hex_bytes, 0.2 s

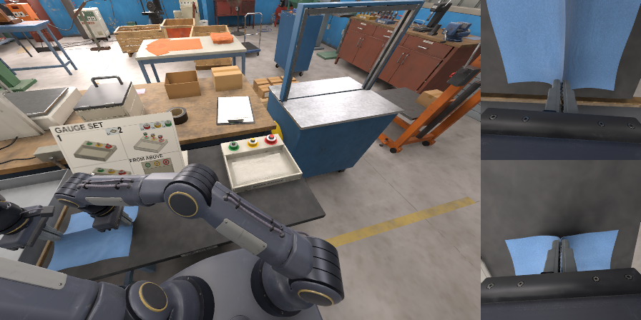R -403 584 210, 0 100 0, 21 0 -98, 2. L -623 585 161, 0 100 0, 22 0 -98, 2. Base. Camera 1426, 0 76 65, 100 0 0

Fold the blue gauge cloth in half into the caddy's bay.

8388005F3800800800FFF8447FA5E3800800800FFF800800800
